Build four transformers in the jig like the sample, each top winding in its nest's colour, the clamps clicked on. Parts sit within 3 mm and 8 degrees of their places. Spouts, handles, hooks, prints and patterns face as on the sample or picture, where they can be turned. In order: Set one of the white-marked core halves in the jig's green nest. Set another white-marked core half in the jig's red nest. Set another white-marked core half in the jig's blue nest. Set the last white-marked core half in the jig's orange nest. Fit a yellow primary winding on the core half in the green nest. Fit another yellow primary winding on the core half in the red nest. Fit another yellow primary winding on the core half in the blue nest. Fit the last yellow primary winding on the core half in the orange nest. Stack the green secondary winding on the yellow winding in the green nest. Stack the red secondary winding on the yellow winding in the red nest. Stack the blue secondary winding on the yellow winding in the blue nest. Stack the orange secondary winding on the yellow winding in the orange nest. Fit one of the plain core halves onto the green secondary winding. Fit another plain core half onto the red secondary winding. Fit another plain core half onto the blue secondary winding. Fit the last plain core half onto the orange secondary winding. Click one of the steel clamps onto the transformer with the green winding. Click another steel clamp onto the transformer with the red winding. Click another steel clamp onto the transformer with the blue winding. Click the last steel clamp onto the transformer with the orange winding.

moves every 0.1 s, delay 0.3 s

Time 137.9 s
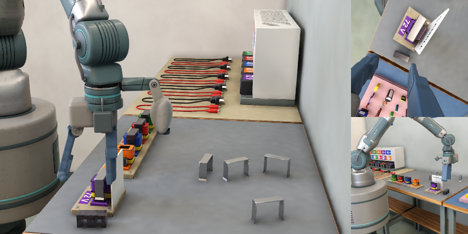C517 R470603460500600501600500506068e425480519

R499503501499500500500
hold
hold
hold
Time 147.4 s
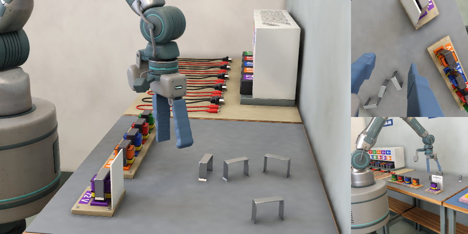C517 R498596509500600500440500580074e434471546

R525499472499480499500
R524498473500480500500
R524498473500480500500
R525499473499480499500
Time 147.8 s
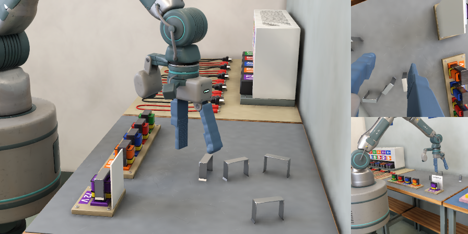C517 R508597497500600500420500560074e441478539

R525499473499479499500
R525498473499479499500
R524498473499480500500
R524499473499480500500
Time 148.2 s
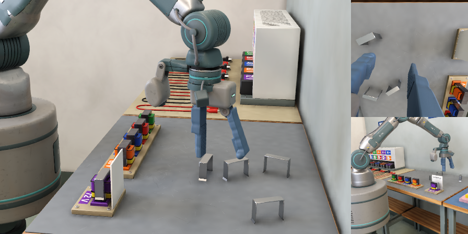C517 R519596487500600501406500535074e448488533

R524501473499480500500
R524505473499480499500
R523509474499480499500
R520514478500482499500
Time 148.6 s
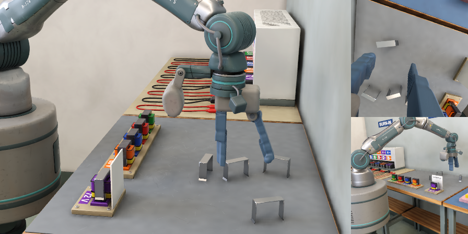C517 R528596477499600500401499510074e453497528

R514519484500485499500
R508519491499489499500
R503515496499493499500
R501508499
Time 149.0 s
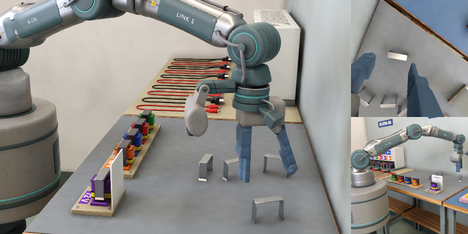C517 R538603466500600501402500481074e461520520

hold
R499500501
hold
hold
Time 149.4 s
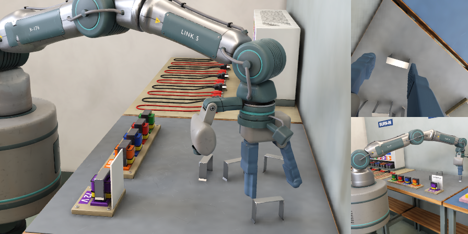C517 R539607465500600500403500475074e462525519

hold
R498510502
R498521502500501500500
R499526502
R500519501500501500487
R500510501
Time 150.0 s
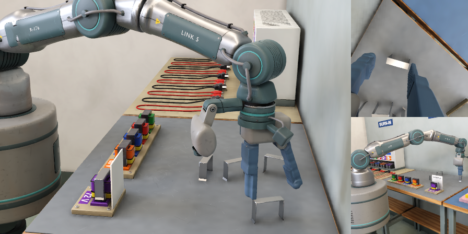C517 R539610465500600500403500475074e463526519

R500502502
hold
hold
hold
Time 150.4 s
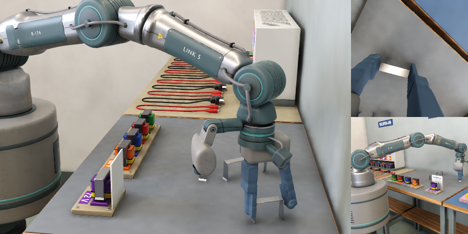C517 R540617465500600500403500476061e463530519

R498499500500500500469
hold
hold
hold
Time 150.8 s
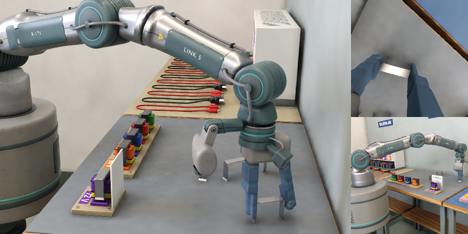C517 R540617466500600500403500476061e464530519

R498493501
R498484501
R497470505499503500500
R494456513500509500500
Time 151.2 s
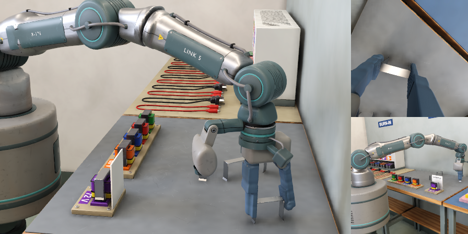C517 R540617465500600500403500476059e464530519

R489452524500515500500
R483460536500519500500
R479474546500521500500
R478484552501521500500
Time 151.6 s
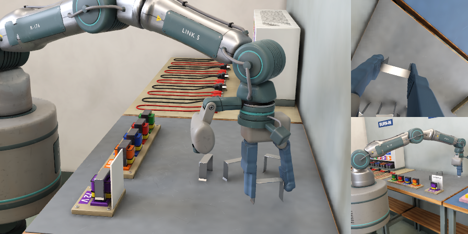C517 R539605468500600500401500484059e462522521

R477492553501521500500
R477497554501520500500
R476498554501521500500
R477498554501521500500
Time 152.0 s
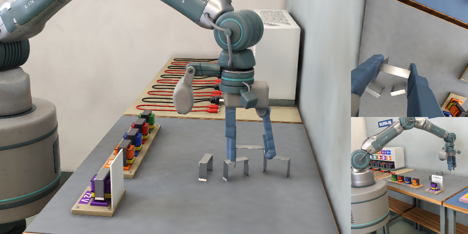C517 R530596489501600499401501517059e453494534

R477498554501521500500
R477498554501520500500
R477498554501520500500
R477498553501521500500
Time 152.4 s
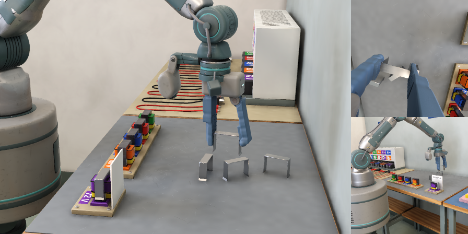C517 R521596510501600499410501545059e446480545

R477499553502521501500
R477499554502521500500
R477499554501521500500
R477498554501521500500
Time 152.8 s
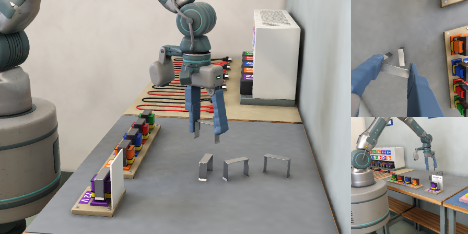C517 R511595531501600499427501568059e440472556

R477498554501520500500
R477499553501520500500
R477499553501521500500
R477499554502521500500
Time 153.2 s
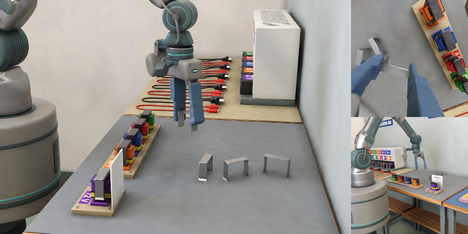C517 R502595552500600499450501586059e433466566

R477498554502521500500
R477498554501521500500
R477499554501521500500
R478500553501520500500
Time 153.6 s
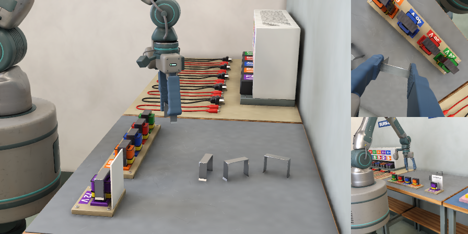C517 R493595573500600499477501597059e427462575

R479501549502518500500
R482503543502515500500
R487505532501510500500
R492506520
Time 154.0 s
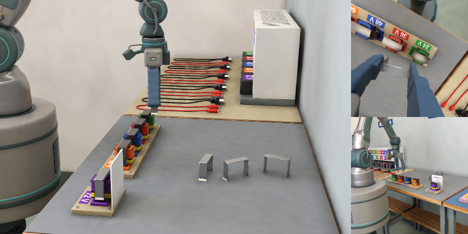C517 R485596591500600499502501600059e422460581

R496505510501501500500
hold
hold
hold
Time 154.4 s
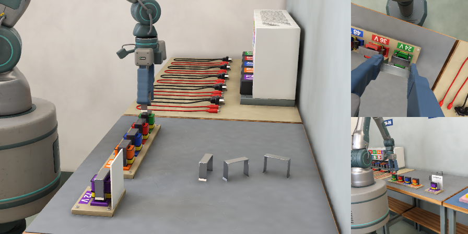C517 R480598603500600499513501599059e421460586

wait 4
R500499499
hold
hold
hold
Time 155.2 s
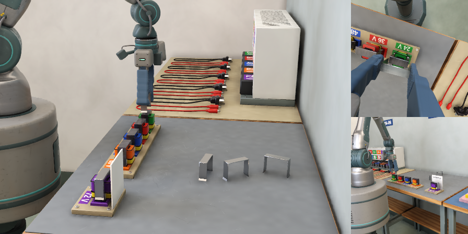C517 R480598603501600500513500599059e421460587

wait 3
R499502499
R500505499499501501500
R500509499
R500511500
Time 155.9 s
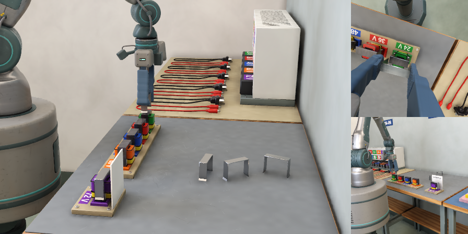C517 R480599603501600500513500599059e422460587

R498516499
R498519499
R499519499
R500517500
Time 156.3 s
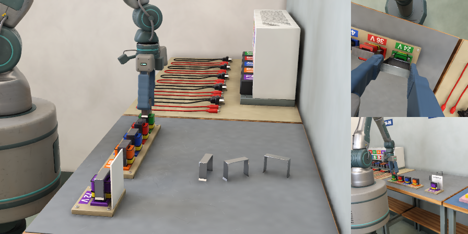C517 R481603603499600499514501599059e425462588

R499514500
R499512500
R499511500
R499514500
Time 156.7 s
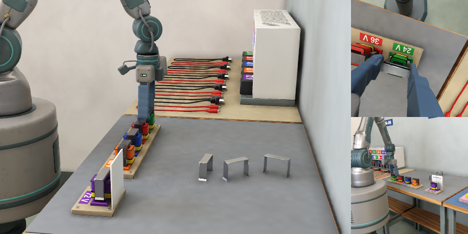C517 R481611603499600499514501599059e432466590

R499514500
R499514500
hold
hold
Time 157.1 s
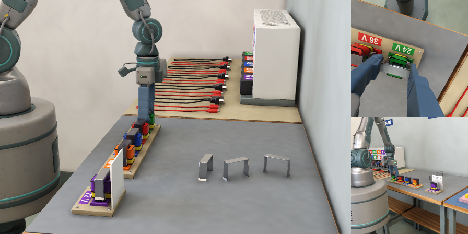C517 R481612603500600497514503599061e433466590

R498506500
R498501500
R498497500
R498494500
R499493500
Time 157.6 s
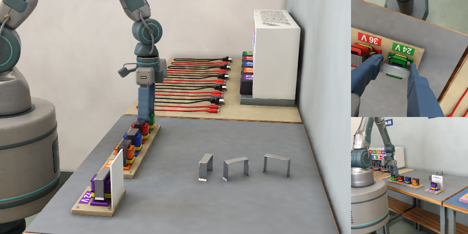C517 R481612603500600498514502599060e432466590

hold
hold
hold
hold
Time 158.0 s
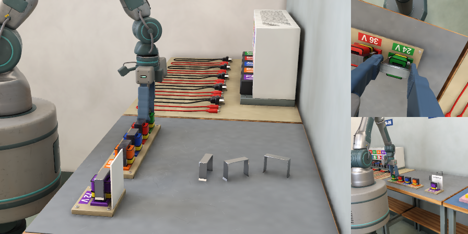C517 R481610603500600499514501599060e431465589

R499500500
R499502500
R499502500
R499500500500500500510
R499499500500500499507
hold
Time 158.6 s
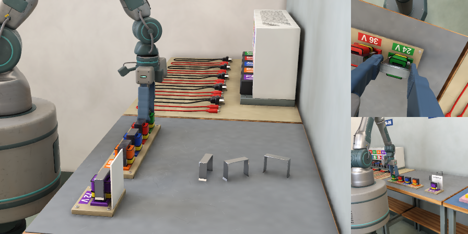C517 R481611603500600499514501599060e432466590

hold
hold
R499498500
R499495501
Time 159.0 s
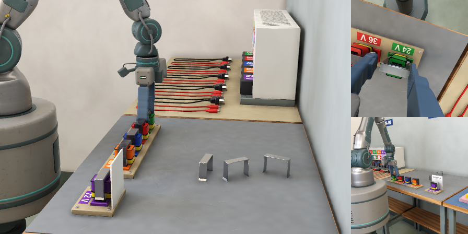C517 R481611603500600499514501599068e432466590

R499488501
R499479501
R500464500
R503454496500498500507
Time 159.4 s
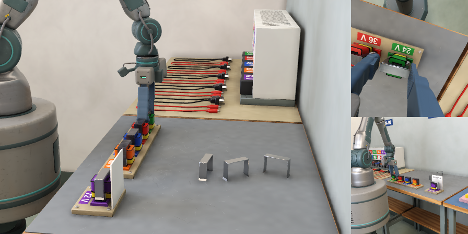C517 R481610603500600499514501599067e430465590

R515461482500493500500
R528478468500488501500
R539492459500484501500
R541497456500482500500
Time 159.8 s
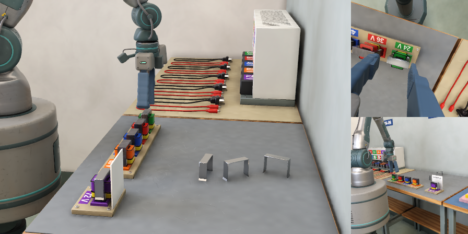C517 R481596602501600499513501599068e420459585

R539498456499482500500
R538499457499482500500
R539500457499482499500
R539500457499482499500
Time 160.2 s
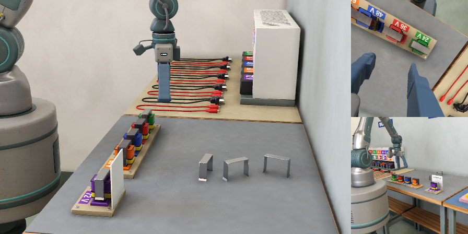C517 R497593587500600500490500600074e429463579

R539499457499482499500
R539499458499481499500
R539499458499482499500
R538499458499482500500
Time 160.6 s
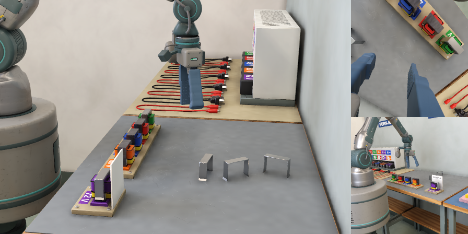C517 R511593572500600500469500595074e437468574

R539499458499482500500
R539499458499482499500
R539500458499482499500
R538502459499482499500
